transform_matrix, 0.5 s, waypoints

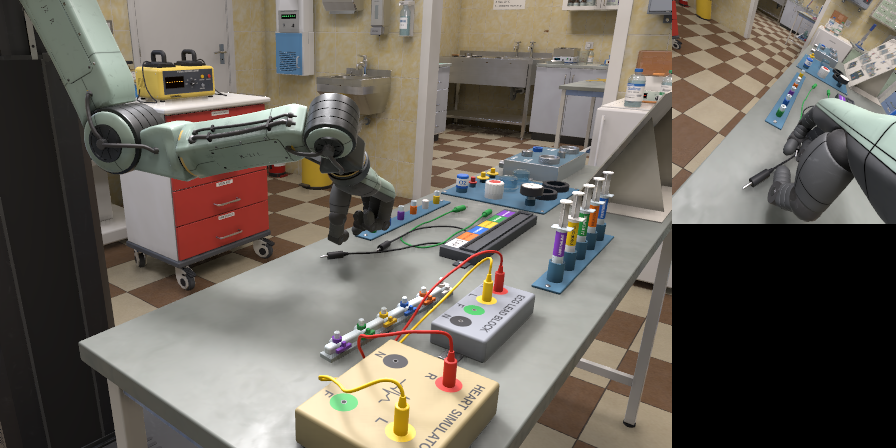R 453 339 36, -19 1 -98, -11 99 3, 9, tips 22 37 129, 23 76 131, 8 53 90, -13 49 80. Base. Camera 1053 -318 375, -66 68 -33, 72 70 1
matrix: -0.977 -0.106 -0.187 0.453 -0.111 0.994 0.014 0.339 0.184 0.035 -0.982 0.036; gripper: 0.009; thumb: 0.022 0.037 0.129; index: 0.023 0.076 0.131; middle: 0.008 0.053 0.090; ring: -0.013 0.049 0.080
base: 0.000 0.000 0.000

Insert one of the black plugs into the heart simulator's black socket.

matrix: -0.705 -0.655 -0.273 0.454 -0.622 0.755 -0.207 0.340 0.341 0.024 -0.940 0.031; gripper: 0.008; middle: 0.008 0.053 0.089
